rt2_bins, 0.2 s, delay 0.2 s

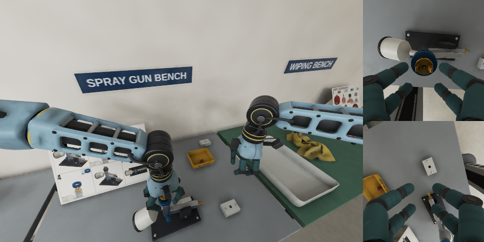R 409 -231 261, 1 0 -100, -99 13 -1, 26, tips 19 -21 131, 19 21 131, -19 21 131, -19 -21 131. L 348 32 205, 0 0 -100, 32 -95 0, 45, tips 19 31 131, 19 -30 131, -19 -26 130, -19 26 130. Base. Camera 142 -7 634, 84 -6 -54, -7 -100 0

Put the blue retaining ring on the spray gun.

0 128 128 128 128 128 128 195 128 128 128 128 128 128 128 128 128 128 128 128 131 129 124 130 128 191 153 128 128 128 128 128 128 128 128 128 128 128 128 128 128 128
